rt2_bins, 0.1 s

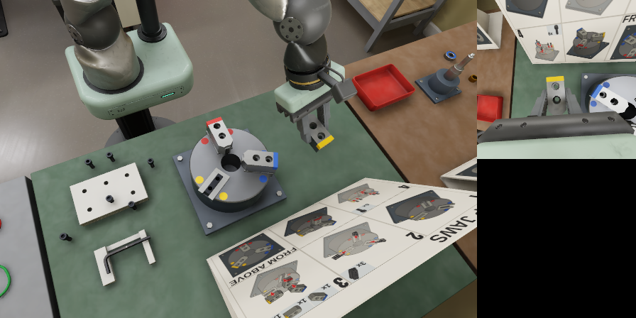R 517 301 164, 37 21 -90, 12 -98 -18, 32. Base. Camera 692 3 618, -36 27 -89, 45 89 9

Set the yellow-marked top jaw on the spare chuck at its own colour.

0 128 107 131 128 135 101 254 128 128 128
